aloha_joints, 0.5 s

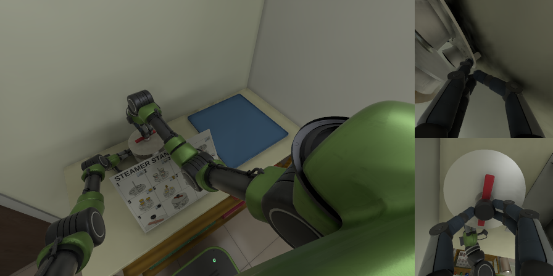R joints -10 39 73 9 -72 168, 735 -88 177, 0 0 -100, -92 -39 0, 27, tips 0 -23 145, 12 22 146, -12 21 146. L joints -7 41 30 12 -40 -85, 782 21 22, 41 -77 -48, 31 62 -72, 0, tips 0 -9 135, 12 -28 158, -12 -12 156. Torso joints 679. Base. Head -33 51. Camera 98 -41 838, 52 -34 -78, -54 -84 0
[-0.121, 0.723, 0.530, 0.207, -0.690, -1.482, 0.00, 0.000, -0.009, 0.135, 0.012, -0.028, 0.158, -0.012, -0.012, 0.156, -0.176, 0.676, 1.270, 0.151, -1.261, 2.924, 0.22, 0.000, -0.023, 0.145, 0.012, 0.022, 0.146, -0.012, 0.021, 0.146, 0.679, 0.000, 0.000, 0.000, -0.576, 0.898]

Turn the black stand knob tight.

[-0.125, 0.728, 0.508, 0.188, -0.678, -1.474, 0.00, 0.000, -0.011, 0.134, 0.012, -0.010, 0.155, -0.012, -0.010, 0.155, -0.131, 0.719, 1.194, 0.437, -1.365, 2.471, 0.29, 0.000, -0.028, 0.145, 0.012, 0.027, 0.146, -0.012, 0.026, 0.146, 0.678, 0.000, 0.000, 0.000, -0.579, 0.898]
